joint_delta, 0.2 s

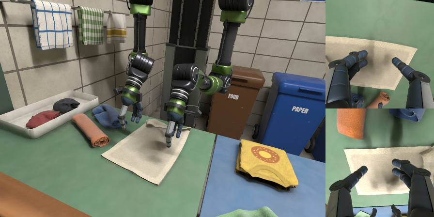R joints -30 -6 118 -23 -77 -147, 448 -63 898, 5 0 -100, -99 9 -5, 56, tips 0 -37 146, 12 36 147, -12 36 147. L joints -18 -8 119 -13 -71 -163, 466 123 893, 4 0 -100, 100 0 4, 55, tips 0 37 145, 12 -36 147, -12 -35 147. Torso joints 656. Base. Camera 1011 264 1273, -86 -29 -43, -36 93 8

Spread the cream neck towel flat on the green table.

R550550427525524476501t500500500i500501500m500500500 L525570410526521468501t500501500i500500500m500501501 B500500500
